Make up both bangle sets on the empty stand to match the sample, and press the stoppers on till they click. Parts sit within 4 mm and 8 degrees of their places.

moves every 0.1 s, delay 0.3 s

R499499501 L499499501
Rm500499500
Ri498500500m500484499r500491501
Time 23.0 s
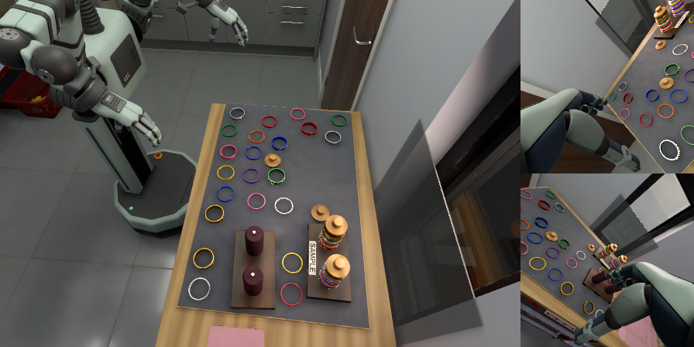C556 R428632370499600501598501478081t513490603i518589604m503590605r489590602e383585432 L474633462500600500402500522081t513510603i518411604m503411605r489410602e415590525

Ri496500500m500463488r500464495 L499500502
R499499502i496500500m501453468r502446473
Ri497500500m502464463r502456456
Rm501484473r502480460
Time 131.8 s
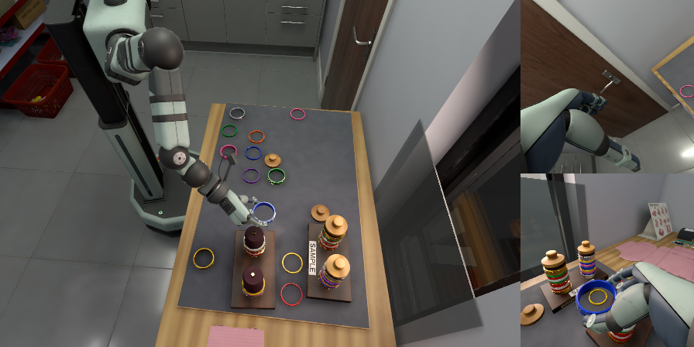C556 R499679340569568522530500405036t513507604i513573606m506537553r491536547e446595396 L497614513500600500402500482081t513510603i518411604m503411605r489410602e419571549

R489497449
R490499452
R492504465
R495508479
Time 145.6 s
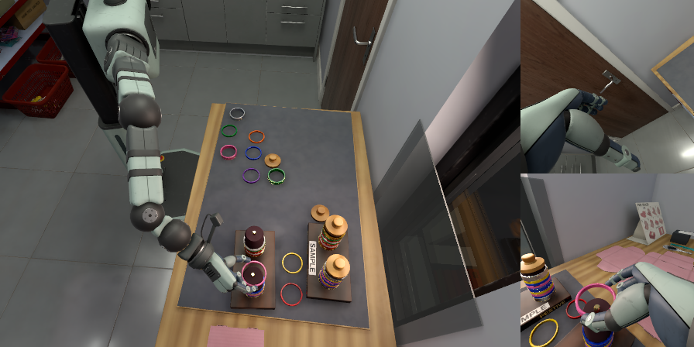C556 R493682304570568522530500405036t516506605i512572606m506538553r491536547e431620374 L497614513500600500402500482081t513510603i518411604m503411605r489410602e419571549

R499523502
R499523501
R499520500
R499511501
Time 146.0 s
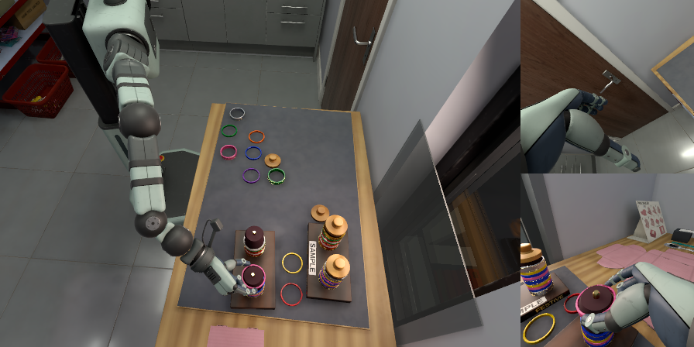C556 R493690304572567521530497405036t515506604i512571606m506538553r491536547e430626373 L497614513500600500402500482081t513510603i518411604m503411605r489410602e419571549

hold
hold
Rt498514499i501490499
Rt499510500i501492500
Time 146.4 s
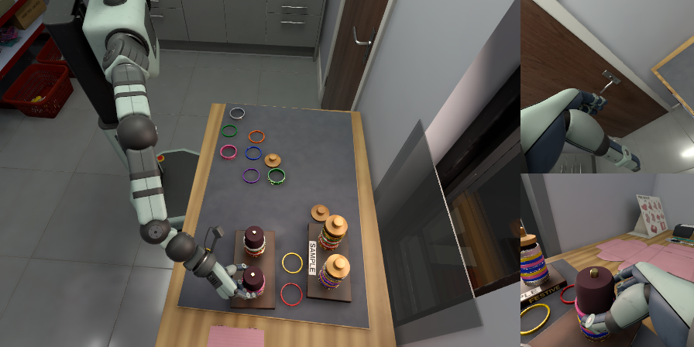C556 R492699304572566520530497405037t515505604i512571606m506538553r491536547e427633371 L497614513500600500402500482081t513510603i518411604m503411605r489410602e419571549

R499500501t499503500i500497500
Rt500499500i500501500
R499501501
Rt500499500i500501500
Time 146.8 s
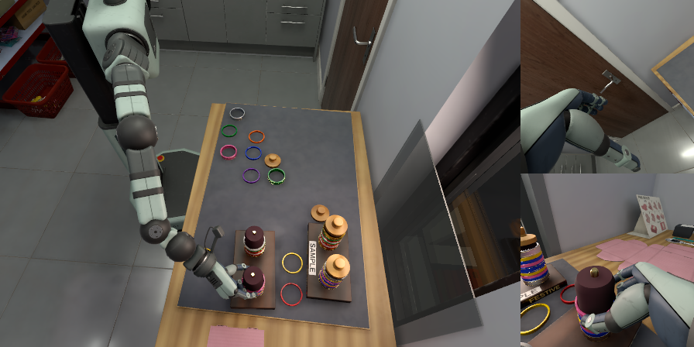C556 R493699304572566520530497405037t515505604i512571606m506538553r491536547e427633371 L497614513500600500402500482081t513510603i518411604m503411605r489410602e419571549

R498500501i500501500
R497497502t500498500i500503500
R496487502t499494500i500507500m500499503r500499502
R498474504500499500500t498491500i500510500m500500505r500498505
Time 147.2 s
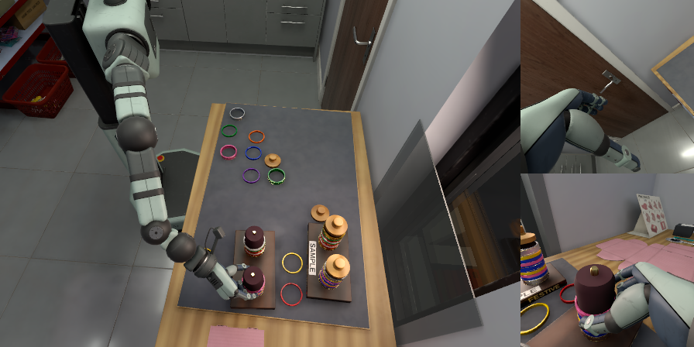C556 R493699304572566520530497405040t515503604i512572606m506538553r491536547e427633371 L498614513500600500402500482081t513510603i518411604m503411605r489410602e419571549

R501461512500498500500t498490500i501512499m500500505r500498506
R504454520500497500500m500500505r500499505
R511457531500496500500m500499504r500500504
R517467541500494500500m500499504
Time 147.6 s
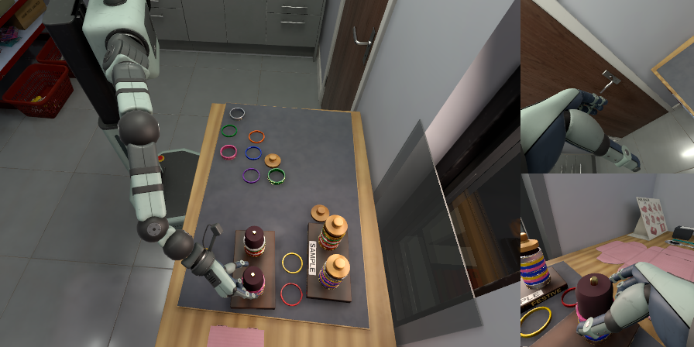C556 R492693304572567521531497405052t514495604i512582606m506537556r491534550e429629372 L497614513500600500402500482081t513510603i518411604m503411605r489410602e419571549

R520477548500493501500
R519484550501493501500t499500500
R515492554501493500500
R509501556500492500500
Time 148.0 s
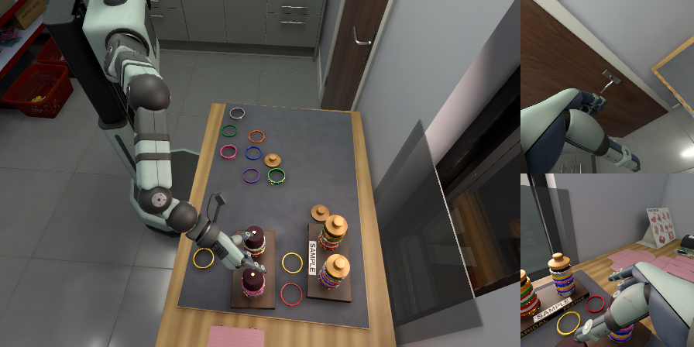C556 R497678316570567525536497407059t513491604i513587605m506537561r491534555e438611380 L497614513500600500402500482081t513510603i518411604m503411605r489410602e419571549

R502510556500492501500e517491521
R497516554500493501500
R494521553501493501500
R492523551501493500500
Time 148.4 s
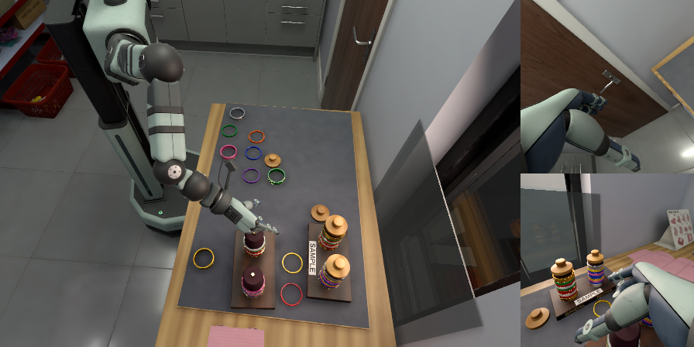C556 R503675341566567533546497411059t513491604i513587605m506537562r491534555e445600392 L498614513500600500402500482081t513510603i518411604m503411605r489410602e419571549

R491523551500494500500
R491523552500494501500
R492522552500493501500
R492522552501493500500
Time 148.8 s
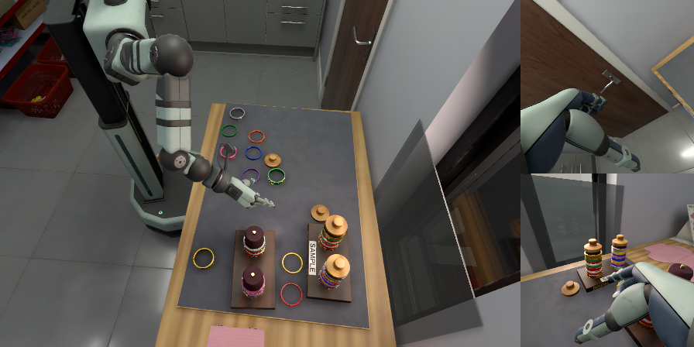C556 R501683361563567539554498416059t513491604i513587605m506537562r491534555e450599397 L498614513500600500402500482081t513510603i518411604m503411605r489410602e419571549

R491522551501493500500
R491522551500493500500
R491523551500493501500e501520489
R491523551500493501500e496524483
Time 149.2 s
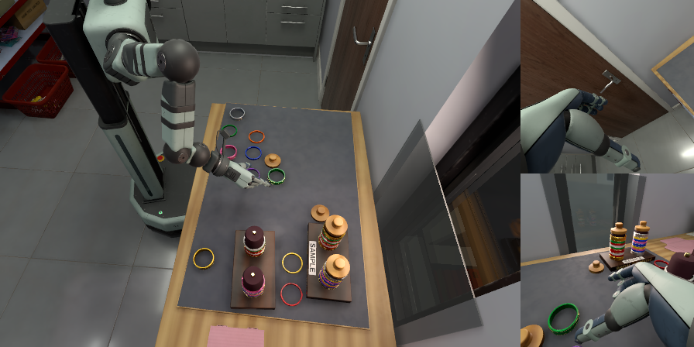C556 R497695386558568545562499421059t512491604i513587605m506537562r491534555e453603398 L498614513500600500402500482081t513510603i518411604m503411605r489410602e419571549

R492522551500493500500e496529482
R492521549500494500500
R493517540500495501500
R495512528500496500500e498522490
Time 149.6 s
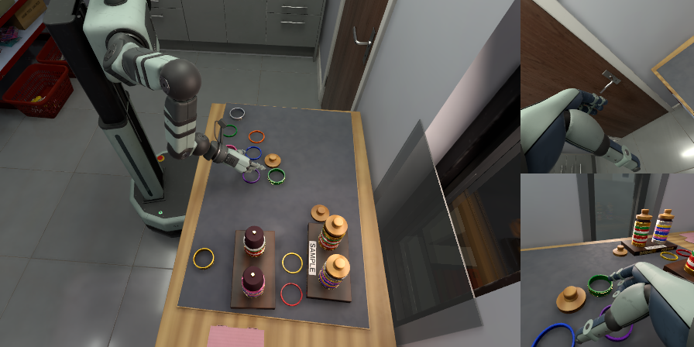C556 R494704407553568550569499428059t512491604i513587605m506537562r491534555e453611393 L498614513500600500402500482081t513510603i518411604m503411605r489410602e419571549

R497506515e495513491
R498501505
hold
hold
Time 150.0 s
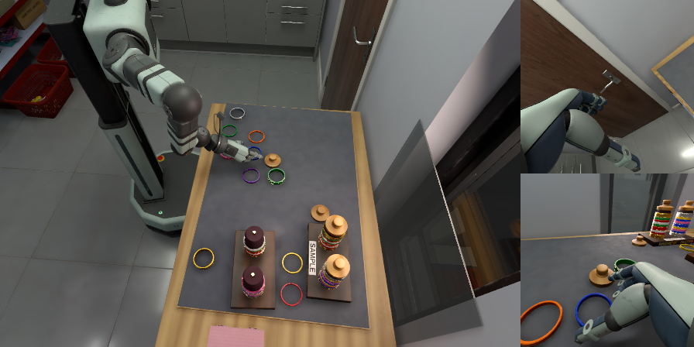C556 R491711422550568553573500432059t512491604i513587605m506537562r491534555e452624387 L498614513500600500402500482081t513510603i518411604m503411605r489410602e419571548

R499512501t500505501i500498501
R499523501t500509501i500495501
R499518500t500511501i500492501
R499505500t500511500i500490500
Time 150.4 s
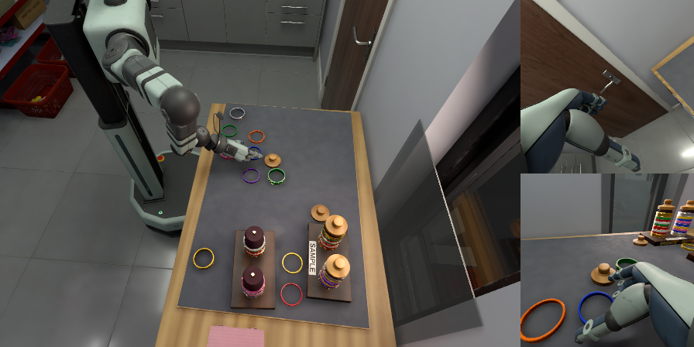C556 R491712422550568554574499432058t512491604i513587605m506537562r491534555e451625386 L497614513500600500402500482081t513510603i518411604m503411605r489410602e419571548

R499501501500500500500t498513500i500489500
Rt497509500i499491500
Rt497507500
Rt498511500i500488500m500500498r500500498
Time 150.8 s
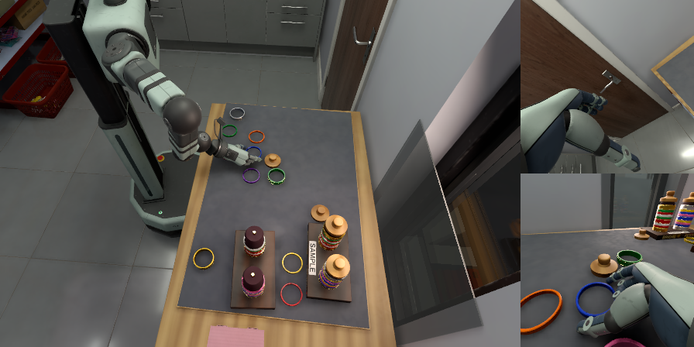C556 R491717422550568554574500432048t515498604i513581605m506537562r491534555e451632385 L497614513500600500402500482081t513510603i518411604m503411605r489410602e419571548

Rt498514500i500486500m500500497
R498500500t498513500i500486500r500500498
R498489499499501501500t498512500m500500497r500500498
R498477495m500500497r500500498
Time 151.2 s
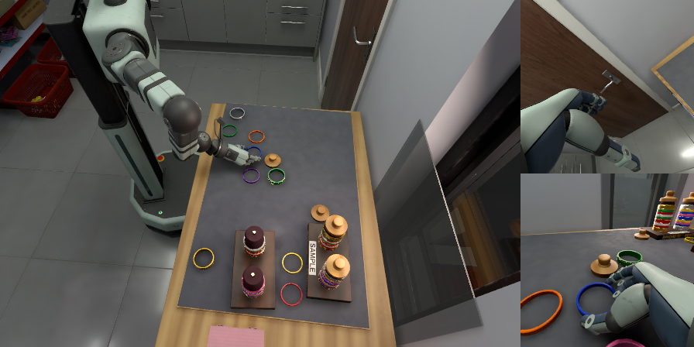C556 R492717422550567554574500432037t515506604i514574605m506537561r491534554e451632385 L497614513500600500402500482081t513510603i518411604m503411605r489410602e419571548

R499467482500503500500t500512499r500500498
R498465467500505500500m500500497r500500498e497452512
R498467456500507500500e500453518
R498470451500507500500t501511499m500500498r500501498
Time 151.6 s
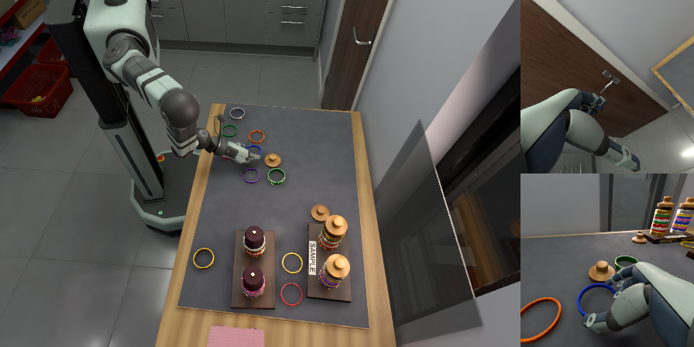C556 R492711420550568553573500432035t513507605i513573605m506537557r491534552e451626385 L498614513500600500402500482081t513510603i518411604m503411605r489410602e419571548

R498471449500507500500m500500498r500501498
R498472450500507500500
R498473450500507500500
R498474449499507499500m500501499r500501498
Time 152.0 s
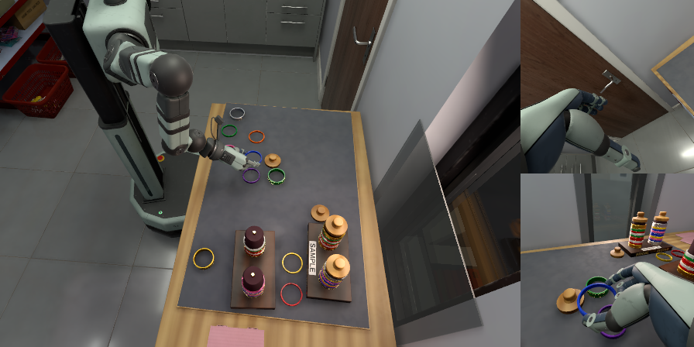C556 R492698401555568549566500425035t514507605i513573605m506537555r491535549e449607391 L497614513500600500402500482081t513510603i518411604m503411605r489410602e419571549

R498476448499507499500
R498478448500507500500
R499481447500507500500
R499485446500507500500
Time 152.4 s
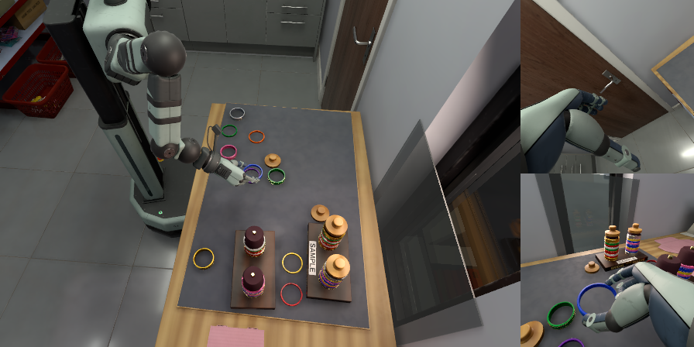C556 R492687379559568543559500419035t514507605i513573605m506537553r491536547e447597396 L497614513500600500402500482081t513510603i518411604m503411605r489410602e419571548

R498488445500507500500
R498490444500507500500
R498493444499507500500
R498496444499507499500
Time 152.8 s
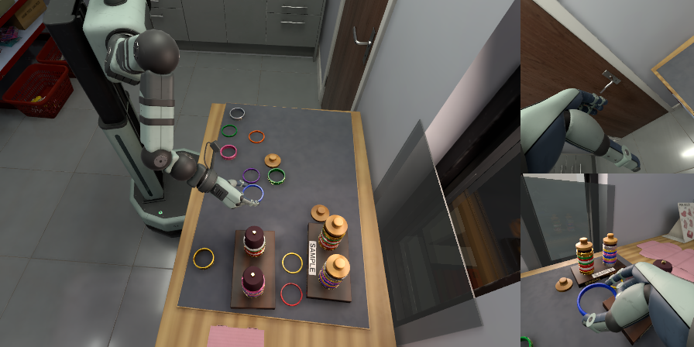C556 R492680356563568537551501414036t514507605i513573605m506538553r491536547e444595394 L498614513500600500402500482081t513510603i518411604m503411605r489410602e419571549

R498498444500508499500
R498498444500508500500
R499498444499507500500
R499499449499506499500t502511499
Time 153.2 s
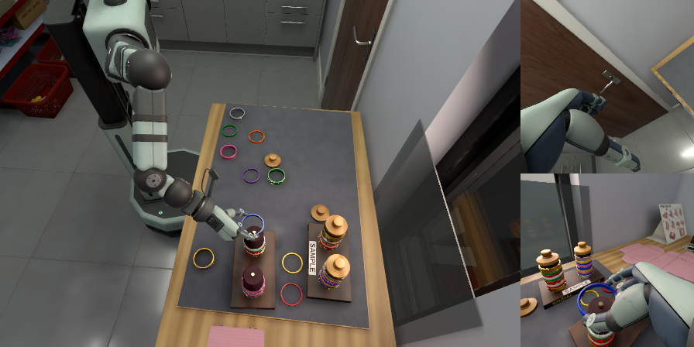C556 R492678331566568531542500409036t514507605i513573605m506538553r491536547e439601387 L498614513500600500402500482081t513510603i518411604m503411605r489410602e419571549

R499504462499505499500
R499508477499504500500
R499506490499503500500
hold
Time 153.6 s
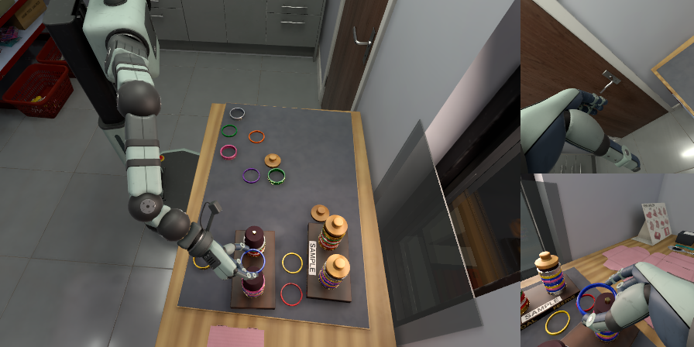C556 R492679308569568525533501406036t514507604i513573605m506538553r491536547e433613377 L498614513500600500402500482081t513510603i518411604m503411605r489410602e419571549

hold
hold
R498503502500500497500
R497509503501500495500
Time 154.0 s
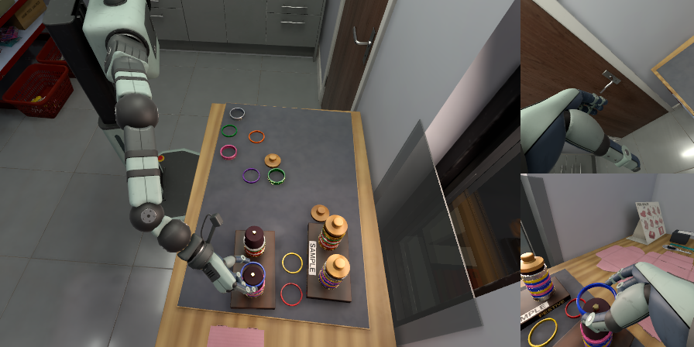C556 R493681304570568522530500405036t515507604i513573605m506538553r491536547e430619374 L498614513500600500402500482081t513510603i518411604m503411605r489410602e419571549

R497514503501500495500
R498515502500500497500t499511500
R498518502500500498500
R499520502
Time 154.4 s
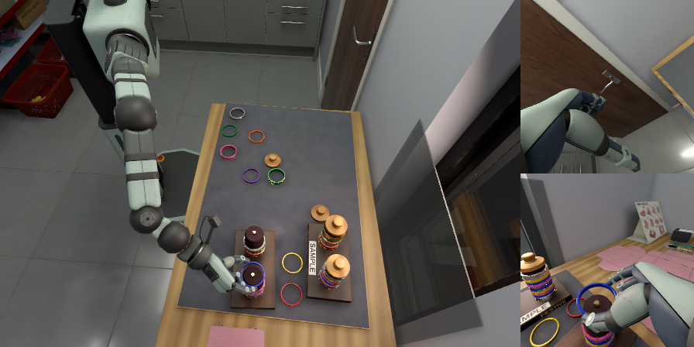C556 R492684304573565522530500405036t515507604i513573605m506538553r491536547e429621373 L497614513500600500402500482081t513510603i518411604m503411605r489410602e419571549

R498520502
R498519501
R498511501
hold
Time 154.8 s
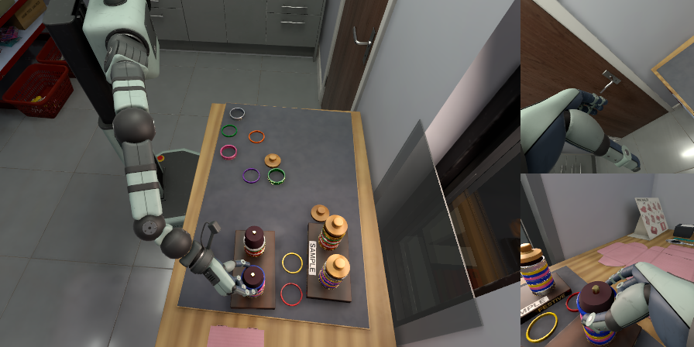C556 R492691304574563523530499405036t514507605i513573605m506538553r491536547e427627371 L498614513500600500402500482081t513510603i518411604m503411605r489410602e419571549

hold
hold
hold
R499499501t500506500i500494500
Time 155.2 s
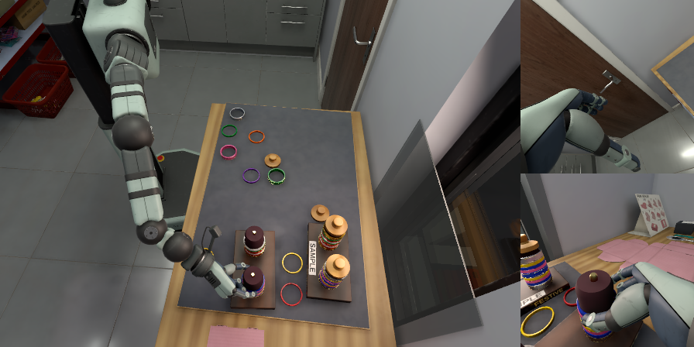C556 R492696304574563523530499405036t514507605i513573605m506538553r491536547e425632370 L497614513500600500402500482081t513510603i518411604m503411605r489410602e419571549

Rt500501500i500500501
R498500502t500499500i500501500
R498500502
R498500501t500499500i500501500
R497498501t500499500i500501500
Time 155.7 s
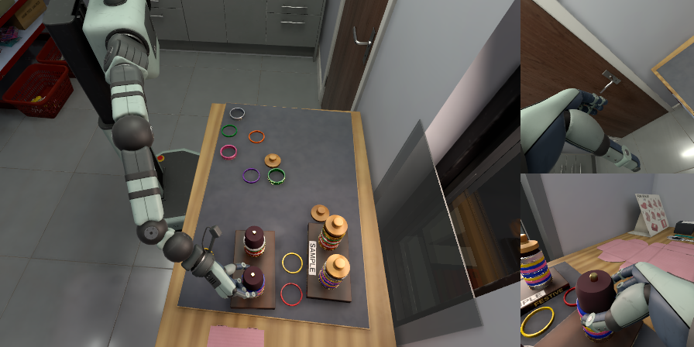C556 R492697304574563523530499405037t515506605i512573606m506538553r491536547e425632370 L497614513500600500402500482081t513510603i518411604m503411605r489410602e419571549

R496489502500500501500t500494500i500505500
R497477503499500503500t499491500i500508500m500499504r500499504
R503466509498500507500t498489499i500510499m500500505r500498505
R509460515497500512500t498491499i500507499m500500505r500498506
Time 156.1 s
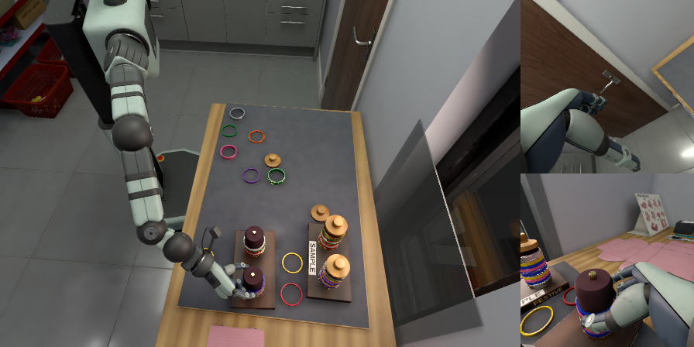C556 R492697304574563523530499405039t515505605i513575606m506538553r491536547e425632370 L498614513500600500402500482081t513510603i518411604m503411605r489410602e419571549

R515462520495501516500m500500505r500499505
R520469523495501517500m500499504r500500504
R524478526496501518500m500499503
R526485528496501518500
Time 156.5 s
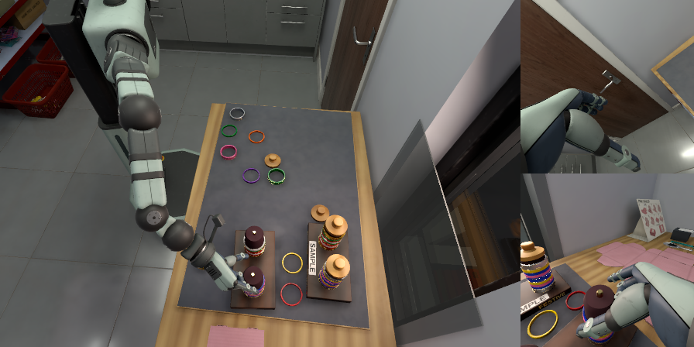C556 R492687306569569521530499405053t513495604i512585605m506537557r491534551e433617376 L497614513500600500402500482081t513510603i518411604m503411605r489410602e419571549

R528491530495501518500m500500501
R530495532495501518500e536500540
R531498534495501518500
R531498533495501517500
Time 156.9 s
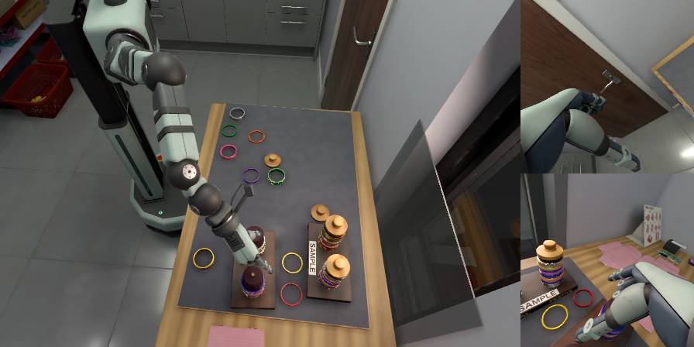C556 R502676317547587514528500404058t512491604i512587605m506536562r491534555e448604392 L498614513500600500402500482081t513510603i518411604m503411605r489410602e419571549

R530498532496501516500
R528498530496501516500
R521499523497501513500
R514499517498500509500
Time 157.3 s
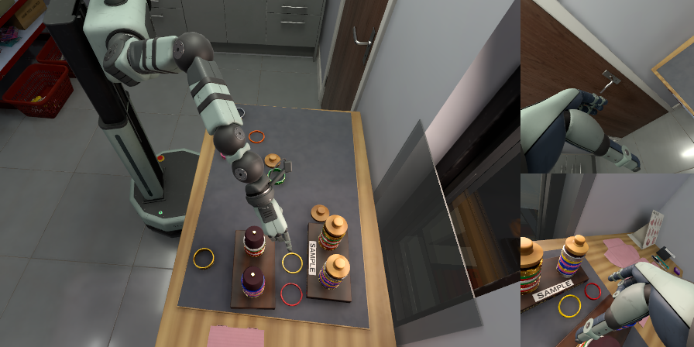C556 R515676330523597506527500404058t512491604i512587605m506536562r491534555e461604408 L498614513500600500402500482081t513510603i518411604m503411605r489410602e419571549

R506499509499500504500
R501498504499500501500
hold
hold
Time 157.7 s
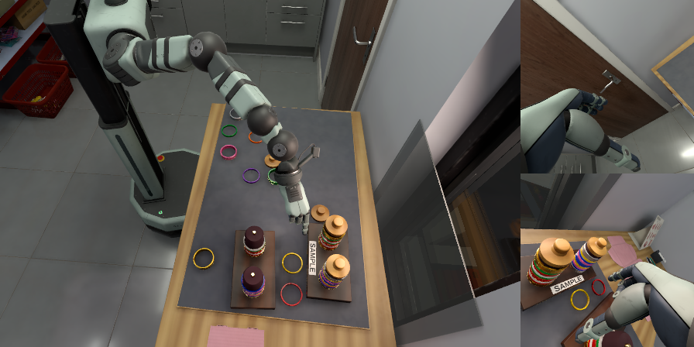C556 R524676340505600502526500403058t512491604i512587605m506536562r491534555e467609416 L498614513500600500402500482081t513510603i518411604m503411605r489410602e419571548

hold
B499493500
B496482500
R499500498 B494470499
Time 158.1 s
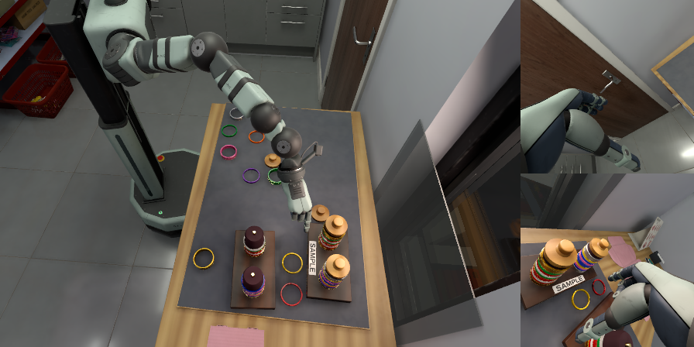C556 R524675341503600501526500403058t512491604i512587605m506536562r491534555e467609416 L497614513500600500402500482081t513510603i518411604m503411605r489410602e419571549

B492460498
B491452498
B490449499
B490450499
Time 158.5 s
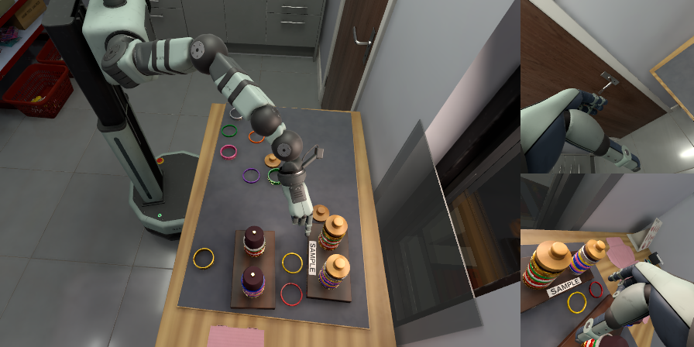C556 R525675336503600500526499403058t512491604i512587605m506536562r491534555e467610409 L497614508500600499402500482081t513510603i518411604m503411605r489410602e419571542

R499498503 B491456499
B493464499
B495474499
B497486499
